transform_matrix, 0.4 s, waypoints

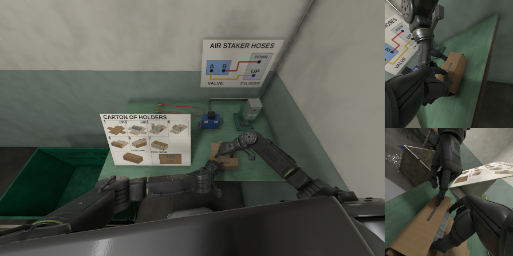R 401 -213 43, 1 5 -100, 10 99 5, 50, tips 14 -5 104, 13 79 106, 5 36 63, -8 34 56, -18 33 50. L 325 -146 47, 9 -6 -99, -72 68 -11, 0, tips 28 -66 79, 23 -99 99, 4 -34 54, -8 -32 49, -18 -32 46. Base. Camera 124 -10 740, 57 -7 -82, -12 -99 0
right matrix: -0.995 0.100 0.006 0.401 0.100 0.994 0.050 -0.213 -0.001 0.050 -0.999 0.043; gripper: 0.050; thumb: 0.014 -0.005 0.104; index: 0.013 0.079 0.106; middle: 0.005 0.036 0.063; ring: -0.008 0.034 0.056; little: -0.018 0.033 0.050
left matrix: -0.687 -0.721 0.089 0.325 -0.726 0.685 -0.061 -0.146 -0.017 -0.107 -0.994 0.047; gripper: 0.000; thumb: 0.028 -0.066 0.079; index: 0.023 -0.099 0.099; middle: 0.004 -0.034 0.054; ring: -0.008 -0.032 0.049; little: -0.018 -0.032 0.046
base: 0.000 0.000 0.000

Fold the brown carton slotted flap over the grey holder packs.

right matrix: -0.995 0.102 0.005 0.401 0.102 0.993 0.059 -0.213 0.001 0.059 -0.998 0.048; gripper: 0.049; thumb: 0.016 -0.004 0.103; index: 0.013 0.078 0.106; middle: 0.006 0.036 0.063; ring: -0.008 0.033 0.055
left matrix: -0.687 -0.723 0.069 0.327 -0.726 0.685 -0.055 -0.146 -0.008 -0.088 -0.996 0.036; thumb: 0.027 -0.066 0.080; index: 0.024 -0.092 0.102
base: 0.000 0.000 0.001
